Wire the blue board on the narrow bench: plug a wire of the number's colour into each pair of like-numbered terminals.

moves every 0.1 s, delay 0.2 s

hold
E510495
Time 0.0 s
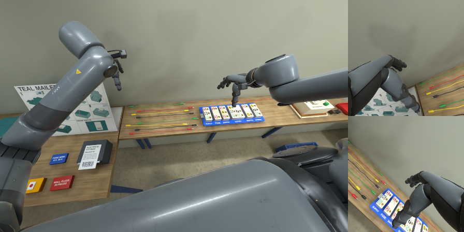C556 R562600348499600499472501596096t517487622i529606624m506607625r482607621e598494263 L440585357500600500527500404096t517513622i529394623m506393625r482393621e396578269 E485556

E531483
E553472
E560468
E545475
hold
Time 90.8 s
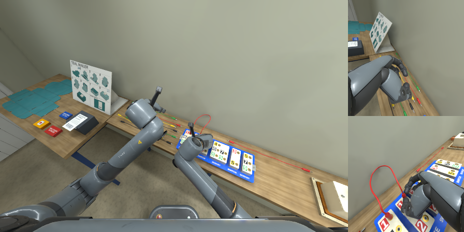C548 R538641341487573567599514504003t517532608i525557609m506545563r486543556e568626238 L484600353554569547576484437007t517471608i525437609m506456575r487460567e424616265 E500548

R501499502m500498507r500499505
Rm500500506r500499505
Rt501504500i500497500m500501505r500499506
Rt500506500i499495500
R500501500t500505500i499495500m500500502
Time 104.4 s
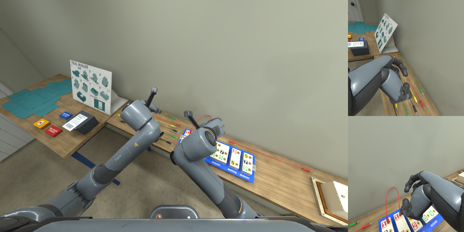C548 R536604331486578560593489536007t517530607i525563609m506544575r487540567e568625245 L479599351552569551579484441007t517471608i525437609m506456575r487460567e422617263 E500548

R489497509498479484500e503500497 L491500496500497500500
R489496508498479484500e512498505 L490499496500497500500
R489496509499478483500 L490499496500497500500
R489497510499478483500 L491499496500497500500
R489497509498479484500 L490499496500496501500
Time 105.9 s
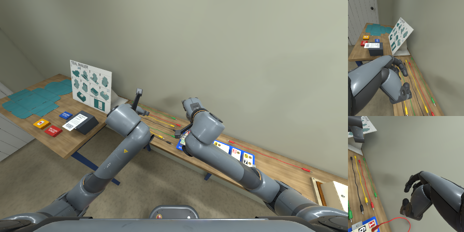C548 R517599345506589546471458586007t517530607i525563609m506544575r487540567e589614266 L464598345543570558588484455007t517471608i525437609m506456575r487460567e419618256 E500548

R489497509498479484500e508480523 L495500498500498500500
R489497508498480485500 L496500498
R490497507498481485500 L497500498500499500500
R491497506498483487500 L497499498
R493498505499487490500 L497499499500499500500
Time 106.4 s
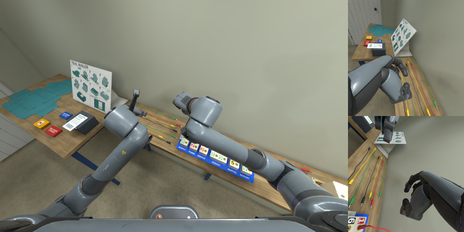C548 R511597349516587547431476568007t517530607i525563609m506544575r487540567e593604279 L462598344541569559589484458007t517471608i525437609m506456575r487460567e418618254 E500548

R495498503499491494500
hold
hold
L500500499
R500500500
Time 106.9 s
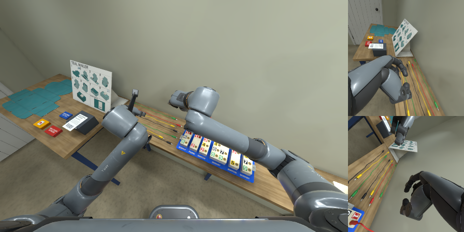C548 R508596351519585549417487555007t517530607i525563609m506544575r487540567e593598286 L461598344540569560590484459007t517471608i525437609m506456575r487460567e418618253 E500548

B500500498
B500500492
B500500482
B500500471
R502500500 L502500500 B500500461
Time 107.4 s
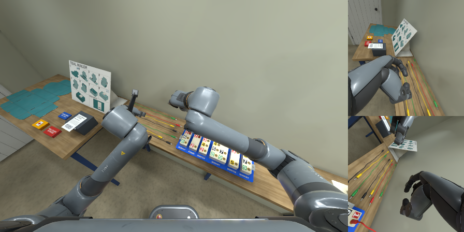C548 R509596351519585549417487555007t517530607i525563609m506544575r487540567e593598286 L461598344540569560590484459007t517471608i525437609m506456575r487460567e418618253 E500548

B500500453
B500500446
L501500500 B500500440
R501499500 B500500434
L501499500 B500500429
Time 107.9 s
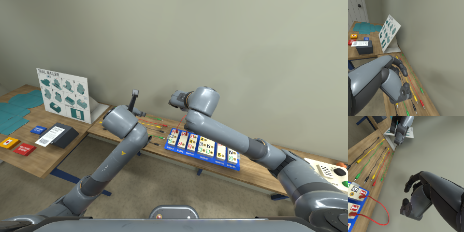C548 R509596351519585549417487555007t517530607i525563609m506544575r487540567e592598287 L461598344540569560590484459007t517471608i525437609m506456575r487460567e417618251 E500548

R501500499 B500500424
L501500500 B500500420
B500500417
B500500416
R501500500 B500500417
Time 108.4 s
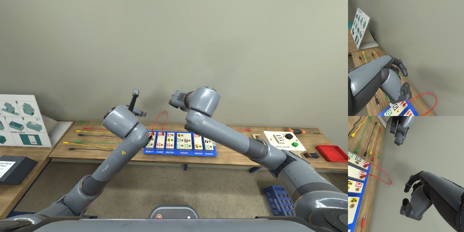C548 R509596351519585548417487555007t517530607i525563609m506544575r487540567e592598288 L461598344540570560590484459007t517471608i525437609m506456575r487460567e417618251 E500548

B500500418
B500500420
B500500423
B500500428
B500500433
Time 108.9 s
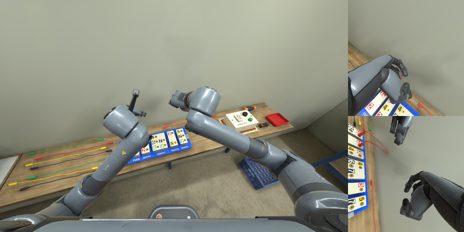C548 R509596351519585548417487555007t517530607i525563609m506544575r487540567e592598288 L461598344540570560590484459007t517471608i525437609m506456575r487460567e417618251 E500548

B500500440
R499499500 B500500447
B500500455
R498500499 B500500463
L498500500 B500500473
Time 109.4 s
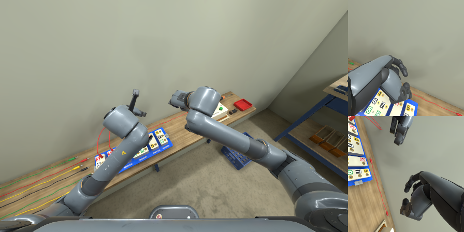C548 R509596351519585549417487555007t517530607i525563609m506544575r487540567e593598287 L461598344540570560590484459007t517471608i525437609m506456575r487460567e417618252 E500548

R499500500 B500500482
R498500500 L498500499 B500500491
hold
hold
hold
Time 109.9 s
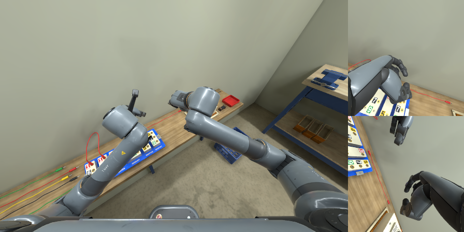C548 R508596351519585549417487555007t517530607i525563609m506544575r487540567e593598285 L461598344540570560590484459007t517471608i525437609m506456575r487460567e418618253 E500548

hold
hold
Rt506503502i500505503m500500503
Rt529517502i502522510m500503520r500499510
Rt544535494i505554504m500538547r500515539
Rt541550479i507569486m500591535r496560551
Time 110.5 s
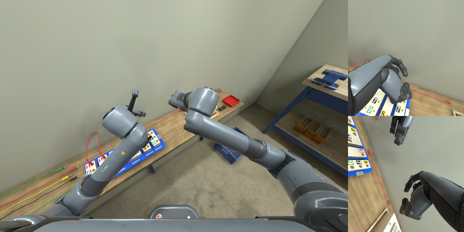C548 R508596351519585549417487555007t521531609i526567611m506543577r487540567e593598285 L461598344540569560590484459007t517471608i525437609m506456575r487460567e418618253 E500548

Rt517555467i506552479m500599506r491600519
Rt495542471r492584493
Rt491521484i501507492
Rt491507496i500501499m500502498r499510492
Rt495496507i499493507m500465517r501486509
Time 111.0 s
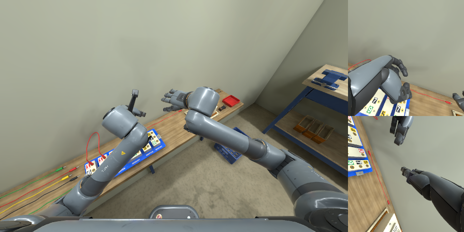C548 R508596351519585548417487555029t565598577i533640599m506646609r479635605e593598285 L461598344540569560590484459007t517471608i525437609m506456575r487460567e418618253 E500548

Rt491488514i498480517m500413507r506436517
Rt484482516i497475519m500401463r508403484
Rt479484512m500436443r506420451
Rt484491504m500479457r502463447
Rt492494502i499493503m500498485
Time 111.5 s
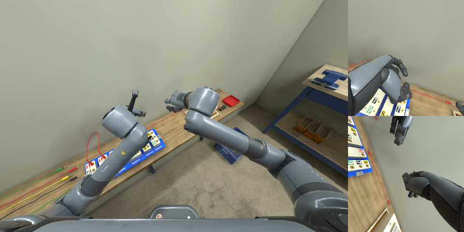C548 R508596351519585549417487555000t549587591i531620616m506547597r487554606e593598285 L461598344540569560590484459007t517471608i525437609m506456575r487460567e418618253 E500548

Rt497495502m500500493
Rt498497502r500501494
R500505503499501502500t499498502
R499511507498502504500t499499500
R498520513497503507500m500500499
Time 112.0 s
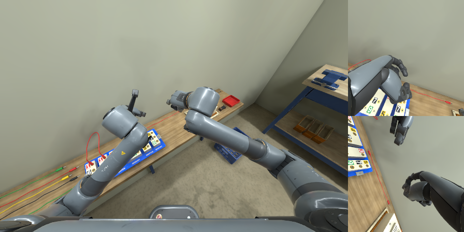C548 R508597351519585548417487555000t536578595i530611620m506541566r487537562e593598285 L461598344540569560590484459007t517471608i525437609m506456575r487460567e418618253 E500548

R498528519496504510500
R498537524495506514500
R497543528494507516500
R497547530494507517500
R497547530494507517500
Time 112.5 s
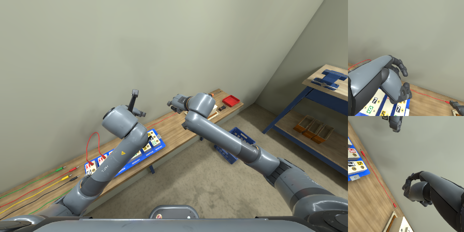C548 R507611360506591540426478563000t535577595i530611620m506541565r487537560e592604281 L461598344540569560590484459007t517471608i525437609m506456575r487460567e418618253 E500548

R497543527494507516500
R497538524495506514500
R498530519496505511500
R499521513498504508500
R499511507499502504500
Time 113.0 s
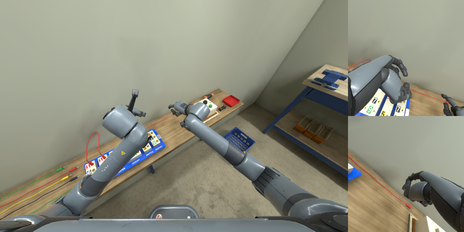C548 R504634374485594529442468575000t535577595i530611620m506541564r487537560e584611276 L461598344540570560590484459007t517471608i525437609m506456575r487460567e418618253 E500548

hold
hold
hold
R500500500
R500502501
R499507501
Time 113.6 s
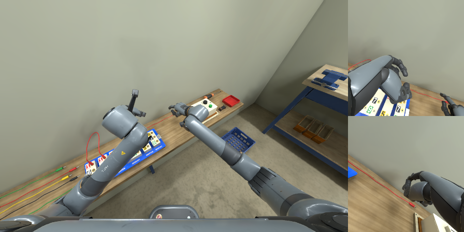C548 R503638377481594528445466577000t535577595i530611620m506541564r487537560e581612276 L461598344540569560590484459007t517471608i525437609m506456575r487460567e418618253 E500548

R498513502
R498521504500500501500
R497527505
R497530504
R498528503
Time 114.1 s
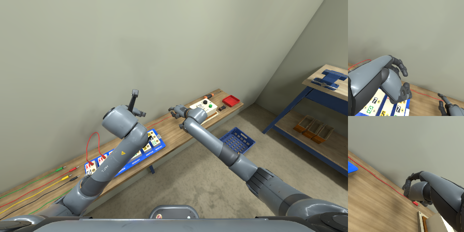C548 R503645379480594528446466577000t535577595i530611620m506541564r487537560e579613276 L461598344540569560590484459007t517471608i525437609m506456575r487460567e418618253 E500548

R499522501
R500514500
R500507500
hold
hold
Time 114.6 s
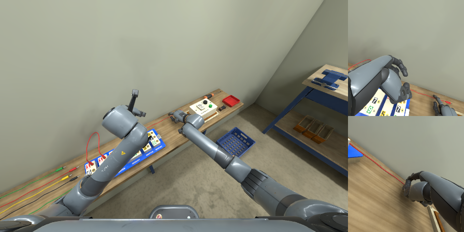C548 R502657380480594528446466577000t535577595i530611620m506541564r487537560e575615275 L461598344540569560590484459007t517471608i525437609m506456575r487460567e418618253 E500548

hold
R499499501
R498499503
R497500504
R496500505
R497500505
R497499505
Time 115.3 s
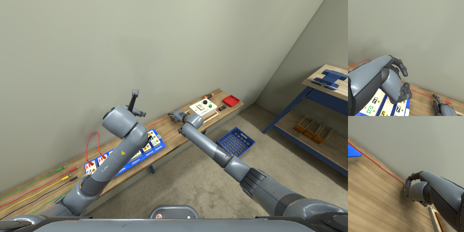C548 R501657381480594528446466577000t535577595i530611620m506541564r487537560e574615276 L461598344540569560590484459007t517471608i525437609m506456575r487460567e418618253 E500548

R497500504
R497500505
R497500505
R496499505
R497500504
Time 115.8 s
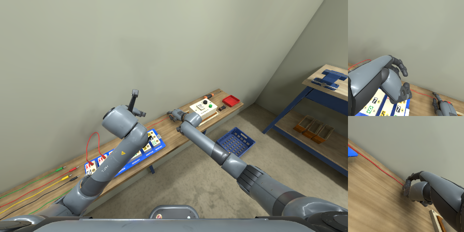C548 R499657383480594528446466577000t535577595i530611620m506541564r487537560e572614278 L461598344540569560590484459007t517471608i525437609m506456575r487460567e418618253 E500548

hold
hold
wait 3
R500501500
R500503500
R500505500
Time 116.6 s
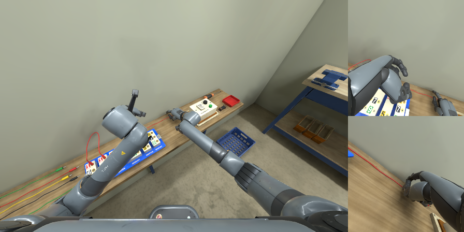C548 R498657385480594528446466577000t535577595i530611620m506541564r487537560e570613280 L461598344540569560590484459007t517471608i525437609m506456575r487460567e418618253 E500548

R500505500
R500504500
R500504499
R500505499
R500505500
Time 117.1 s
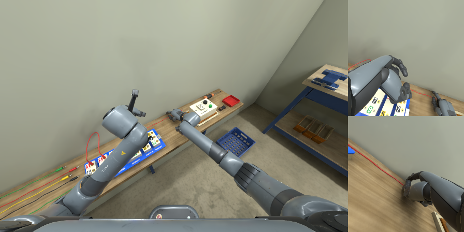C548 R498659385480594528446466577000t535577595i530611620m506541564r487537560e570613279 L461598344540569560590484459007t517471608i525437609m506456575r487460567e418618253 E500548

R500504500
R500505500
R500500500i500498501
hold
hold
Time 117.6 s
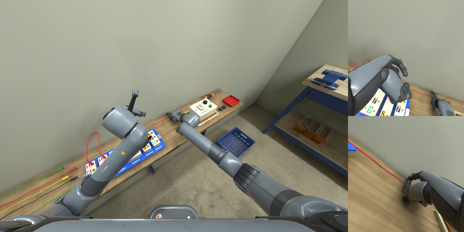C548 R498661385479594528446465576000t535577595i530612620m506541564r487537560e569614279 L461598344540569560590484459007t517471608i525437609m506456575r487460567e418618254 E500548

Ri500498501
hold
Ri500497501
R501501499
R503501497
R507501492
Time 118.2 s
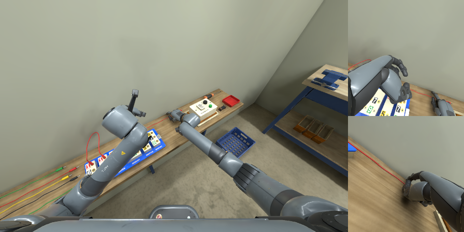C548 R498660385479594528446465577000t535577595i530611621m506541564r487537560e569614279 L461598344540569560590484459007t517471608i525437609m506456575r487460567e418618253 E500548

R512502484
R515502478
R516501476
R516501476i500496501
R516502476
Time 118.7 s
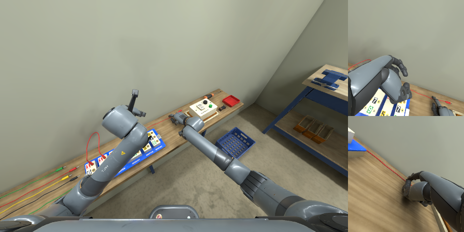C548 R503660378479594528446465577000t535577595i530611620m506541564r487537560e574616273 L461598344540569560590484459007t517471608i525437609m506456575r487460567e418618253 E500548

R516502476
R517502475
R517502475i500496502
R517502476i500495502
R515502479
